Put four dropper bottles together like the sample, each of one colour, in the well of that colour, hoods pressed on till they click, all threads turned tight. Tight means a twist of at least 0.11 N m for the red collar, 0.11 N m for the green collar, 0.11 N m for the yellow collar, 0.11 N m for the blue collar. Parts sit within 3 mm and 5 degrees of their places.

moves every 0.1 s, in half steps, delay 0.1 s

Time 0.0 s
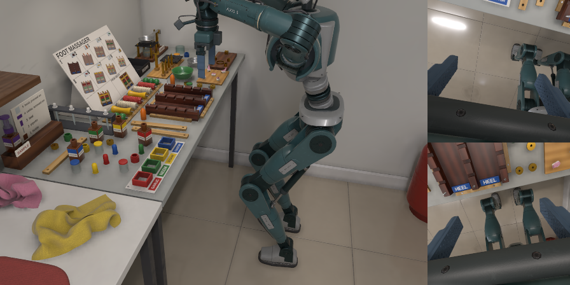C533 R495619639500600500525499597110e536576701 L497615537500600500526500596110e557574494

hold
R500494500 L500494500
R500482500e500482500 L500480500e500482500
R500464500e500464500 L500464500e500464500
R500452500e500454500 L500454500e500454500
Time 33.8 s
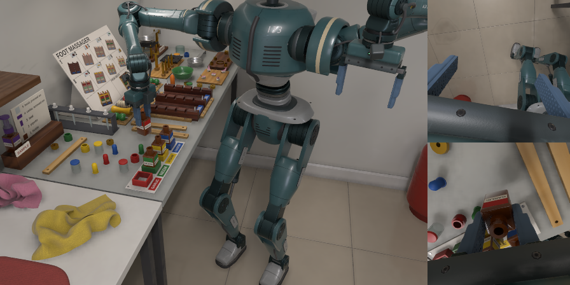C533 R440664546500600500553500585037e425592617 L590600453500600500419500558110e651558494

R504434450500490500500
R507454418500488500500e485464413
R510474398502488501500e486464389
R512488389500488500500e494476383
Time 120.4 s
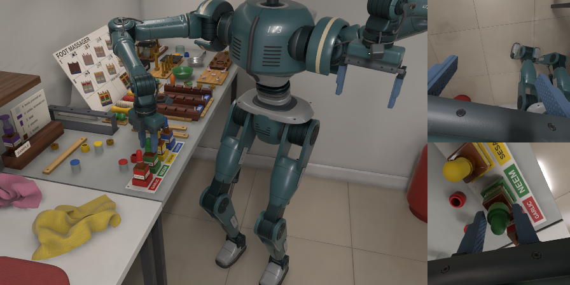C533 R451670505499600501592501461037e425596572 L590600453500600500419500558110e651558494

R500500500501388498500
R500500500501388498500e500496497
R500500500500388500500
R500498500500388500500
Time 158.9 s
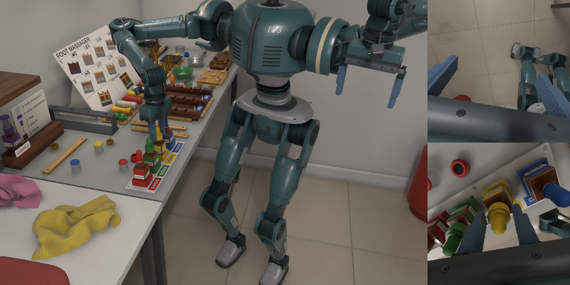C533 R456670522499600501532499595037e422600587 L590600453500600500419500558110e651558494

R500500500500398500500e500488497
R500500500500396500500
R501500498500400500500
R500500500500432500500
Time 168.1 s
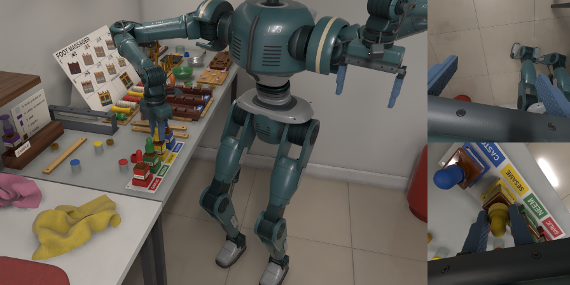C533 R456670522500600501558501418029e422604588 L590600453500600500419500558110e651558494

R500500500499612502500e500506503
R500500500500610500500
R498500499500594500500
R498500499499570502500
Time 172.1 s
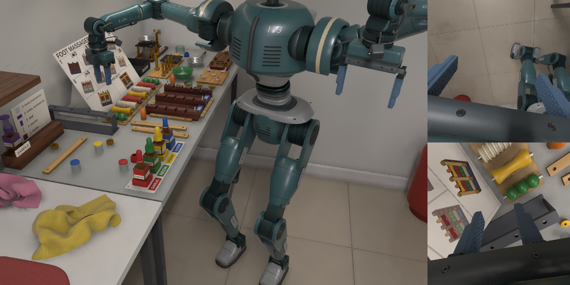C533 R393654602501600501586499449043e447594653 L590600453500600500419500558110e651558494

R475500531502482501500
R487500516502490501500
hold
hold
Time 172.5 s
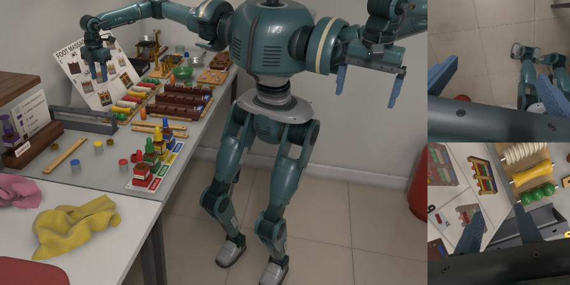C533 R390654606501600501590500457043e447593653 L590600453500600500419500558110e651558494

hold
B498498495
B493495485
R499500502 B488491472
B482488460
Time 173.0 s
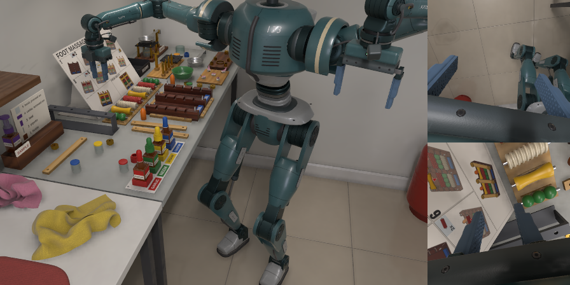C533 R391654613501600501589500455043e451593660 L586600454500600500421500561110e648558493

B477484450
B472481441
B469479433
B467478427
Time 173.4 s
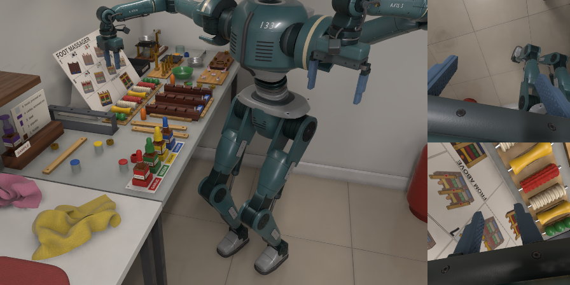C533 R400654651501600501581500441043e468593690 L568600463500600500431500573110e634558492

B465478424
B465477423
B465477424
B467478427
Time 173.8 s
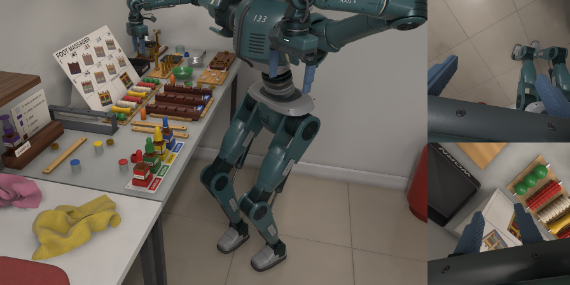C533 R423654702501600501565500424043e499593725 L544600481500600500449500586110e614558494

B469480433
B473482440
B477484449
B482487459
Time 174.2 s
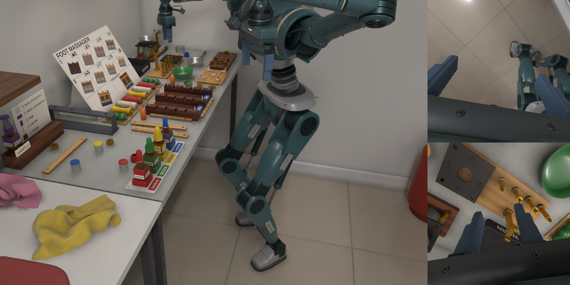C533 R452654741501600500549500413043e529593747 L528600500500600500467500595110e600558498

B487491471
B492495483
hold
hold
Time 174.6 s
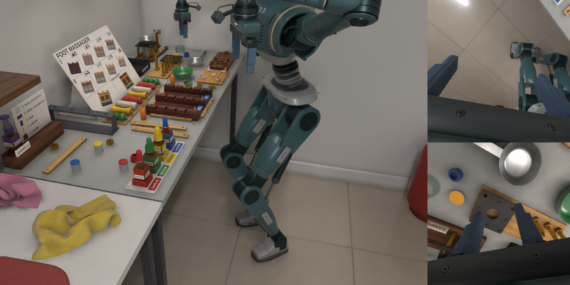C533 R466654754501600500542500409043e540593752 L522600508500600500475500597110e596558500

hold
hold
hold
R501510508
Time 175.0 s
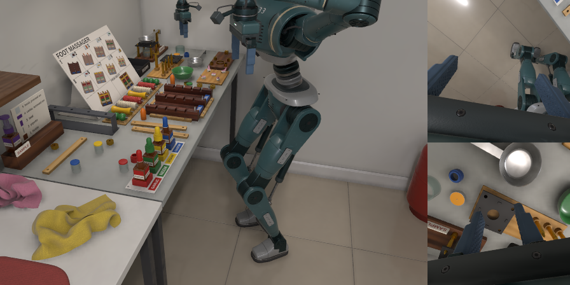C533 R465654753501600500542500409043e539593752 L522600508500600500475500597110e596558500

R501522518
R501540537
R502556555
R503570567
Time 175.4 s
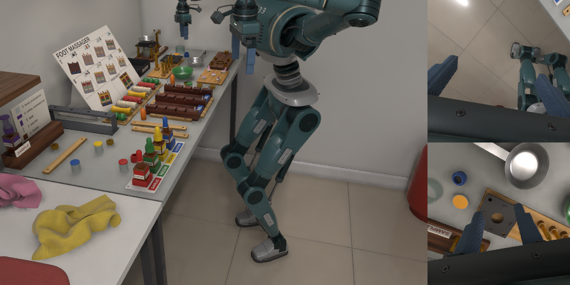C533 R466660759502600500542500409043e538593752 L522600508500600500475500597110e596558500

R504576572502502501500
R503572569
R504562562
R503546544
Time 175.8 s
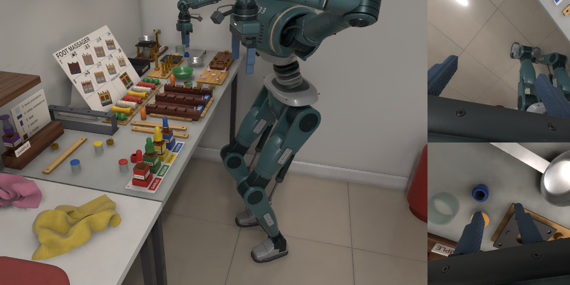C533 R466676774501600500542500409043e531595751 L522600508500600500475500597110e596558500

R502528527
R500512513
hold
hold
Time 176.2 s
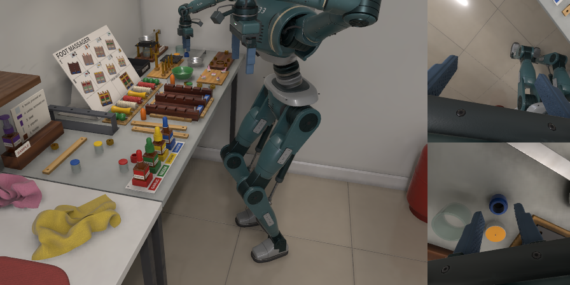C533 R467681779501600500542500409043e528595751 L522600508500600500475500597110e596558500

hold
R500514500
R500528500
R500536500
R500534500
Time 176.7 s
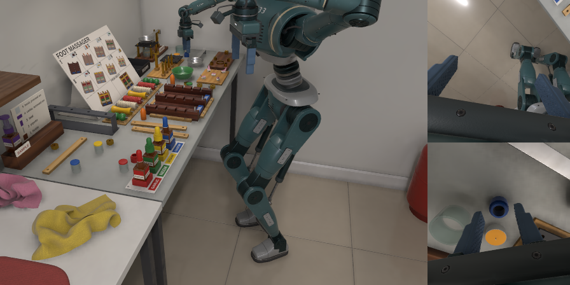C533 R467685779501600501542500409043e526596750 L522600508500600500475500597110e596558500

R500524500
R498514499499500502482
hold
R500502500500500500500
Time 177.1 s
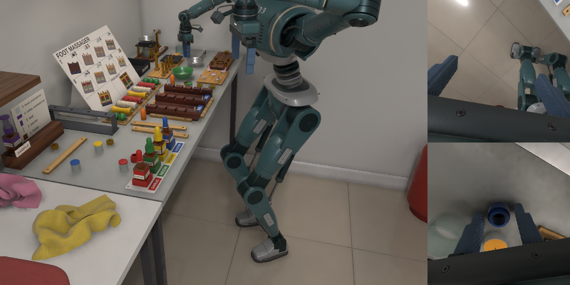C533 R467690779501600500542500409034e524597750 L522600508500600500475500597110e596558500

hold
hold
R500500500500500500496
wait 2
R500498500
R500488500500496500500
R501472498500490500500
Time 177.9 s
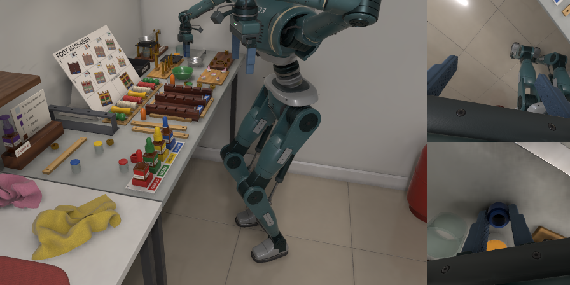C533 R467689779501600500542500409029e525597750 L522600508500600500475500597110e596558500

R502448488500472500500
R502430476500456500500e545490511
R506430448500444500500e552494508
R507442418498436499500e553492504
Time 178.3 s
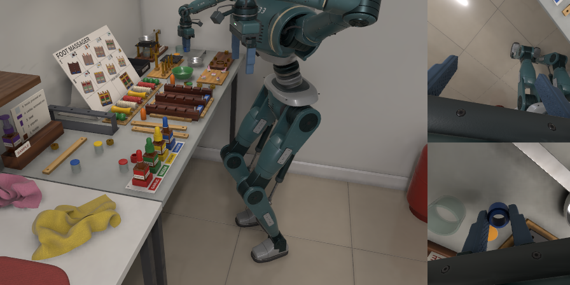C533 R467677775500600501563500422029e534595752 L522600508500600500475500597110e596558500

R508456401498434499500e542492503
R510466395498434499500e530494501
R509472392498434499500e523496500
R511476391498432499500e513498500
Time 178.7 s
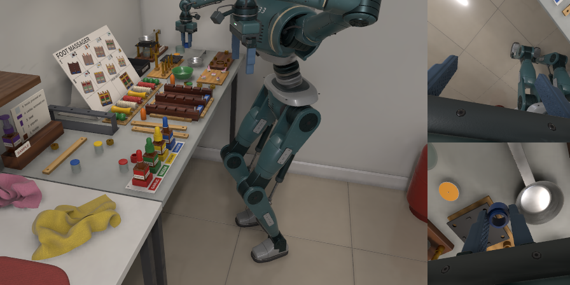C533 R469668754500600501592500461029e541593752 L522600508500600500475500597110e596558500

R511476391498432499500e503498500
R511476391498434499500e493500499
R508476391500434500500e483500499
R508476391500434500500e473504499
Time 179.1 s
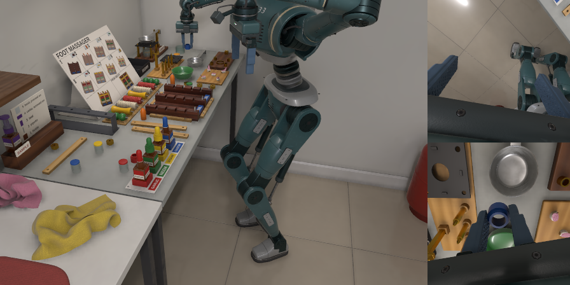C533 R471663731500600501599499511029e541593752 L522600508500600500475500597110e596558500

R509474392498434499500e466506498
R509474392498434499500
R509476392498434499500
R509476392498434499500
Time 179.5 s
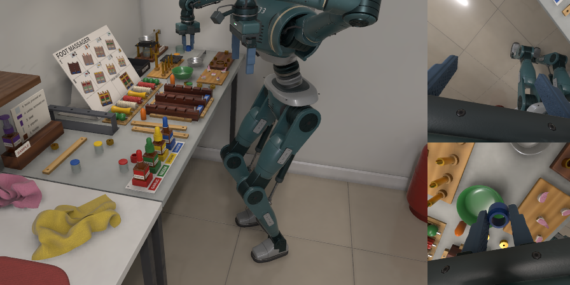C533 R473657707500600501582499558029e531594751 L522600508500600500475500597110e596558500

R509476399498438499500
R509480412500446500500
R507486437500462500500
R504490460500476500500
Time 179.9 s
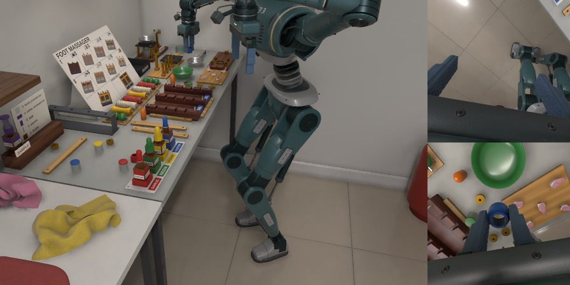C533 R476652687500600501550499587029e517596748 L522600508500600500475500597110e596558500

R501496483498488499500
R499500494
R500500500
hold
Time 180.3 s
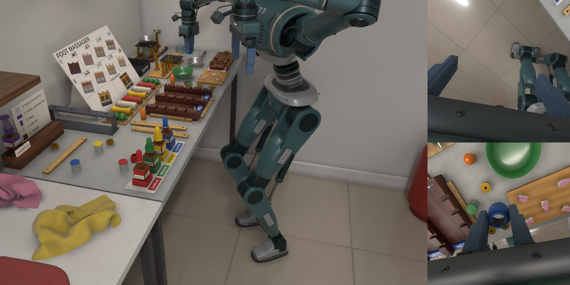C533 R476652684501600501543499590029e515596747 L522600508500600500475500597110e596558500

hold
B501502500
B502504500
B503506500
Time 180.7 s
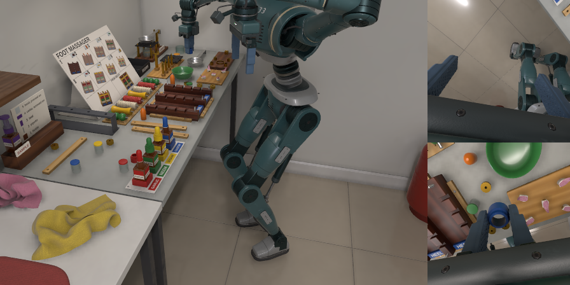C533 R476652683501600500543499590029e515596746 L522600507500600500475500597110e596558499

B503509500
B504512500
B506514500
B507516500
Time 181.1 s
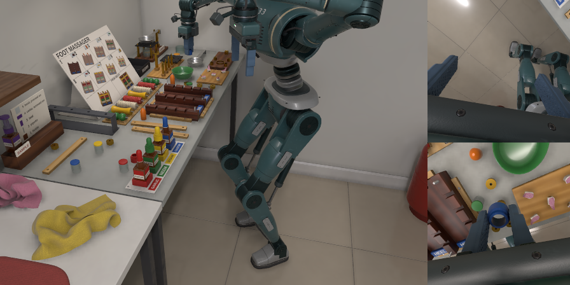C533 R475651678501600501543499590029e514596741 L522600502500600500475500597110e595558494

B508519499
B508521499
B509523499
B510525500
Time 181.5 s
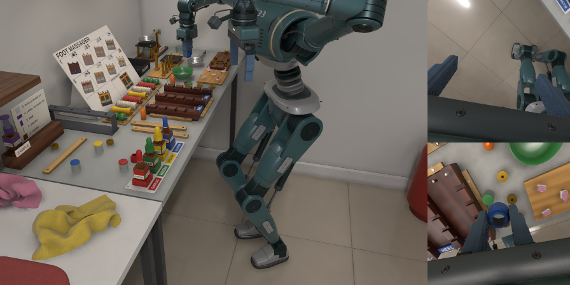C533 R474651669501600501543499590029e514596732 L520600492500600500475500597110e594558485

B511528500
B512529500
B513531499
B513532499
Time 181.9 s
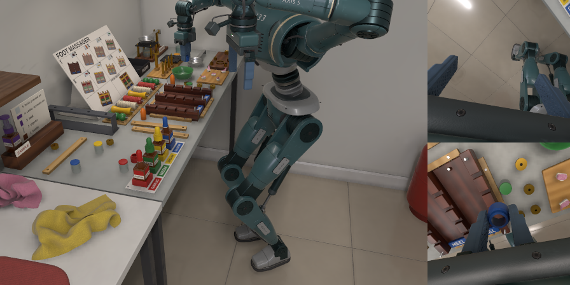C533 R472651655501600501543499590029e512596718 L518600479500600500475500597110e592558471

B513534499
B514536499
B515537499
B515537499
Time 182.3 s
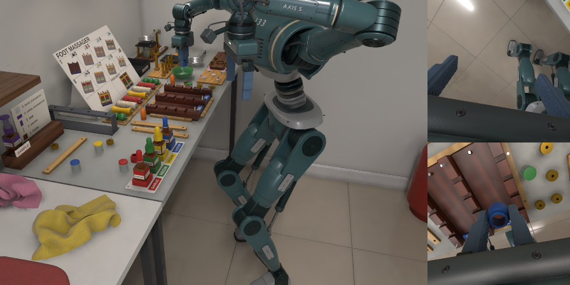C533 R471651639501600501544499590029e510596702 L516600463500600500475500597110e589558455

B515538499
B516539499
B516540500
B516540500
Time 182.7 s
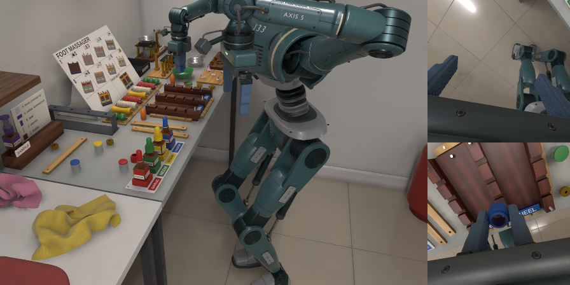C533 R469652621501600501544499590029e508596684 L513600445500600500475500597110e587558437

B516540499
B517540499
B516540499
B516540499
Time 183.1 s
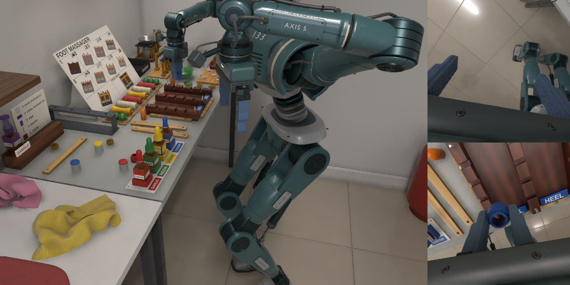C533 R466652603501600501544499590029e506596666 L511600426500600500476500597110e584558418

B516540499
B516539499
B515537499
B515536499
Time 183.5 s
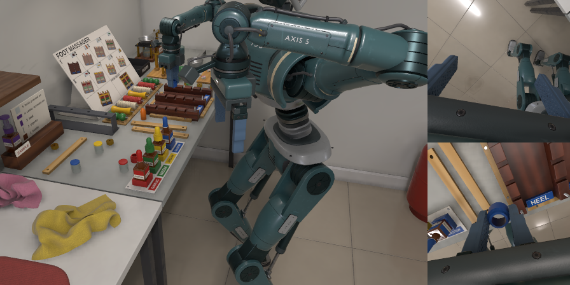C533 R464652585501600501544499590029e504596648 L508600408500600500476500597110e581558400

B514536500
B514535500
B513533499
B512531499
